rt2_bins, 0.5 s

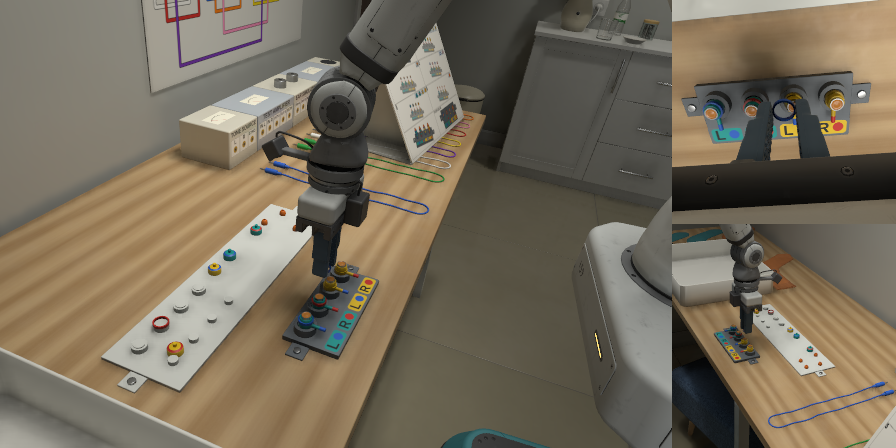R 512 68 66, 0 1 -100, -9 -100 -1, 19. Base. Camera 375 597 464, 20 -83 -52, -95 -29 10

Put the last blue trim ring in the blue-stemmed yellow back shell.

0 122 122 124 128 128 128 219 128 128 128
